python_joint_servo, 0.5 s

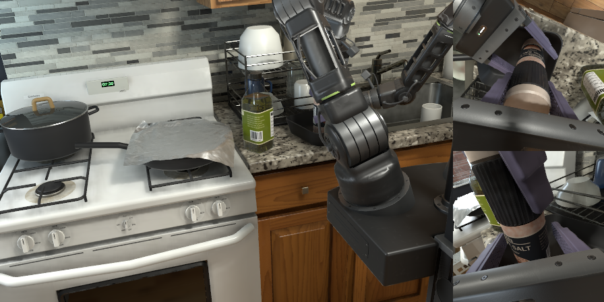R joints -11 34 -7 124 111 48 16, 536 68 90, 44 85 -30, 89 -46 0, 86. L joints -2 24 32 99 -45 65 59, 536 58 169, 29 5 -96, -15 99 0, 61. Torso joints 583. Camera -724 637 581, 90 -18 -41, -23 -97 -7
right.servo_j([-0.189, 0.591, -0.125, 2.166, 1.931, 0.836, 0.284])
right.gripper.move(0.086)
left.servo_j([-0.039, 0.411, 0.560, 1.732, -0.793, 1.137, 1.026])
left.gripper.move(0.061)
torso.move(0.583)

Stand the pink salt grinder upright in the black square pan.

right.servo_j([-0.189, 0.590, -0.126, 2.167, 1.931, 0.836, 0.284])
left.servo_j([-0.037, 0.411, 0.560, 1.732, -0.792, 1.137, 1.023])
left.gripper.move(0.080)
